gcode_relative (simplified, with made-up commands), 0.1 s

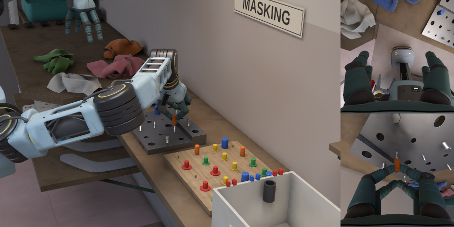R 580 -236 81, 43 25 -87, -49 87 0, 5, tips 19 -10 129, 19 11 130, -19 5 128, -19 -5 127. L 487 103 271, 0 0 -100, 0 -100 0, 112, tips 19 66 131, 19 -66 131, -19 -66 131, -19 66 131. Base. Camera -341 -1242 667, 61 68 -40, 75 -67 0

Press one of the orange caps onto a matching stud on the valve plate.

T1 G91 G1 X0.4 Y0.4 Z-0.4 A-0.1 B-0.2 C0.4 S0.0
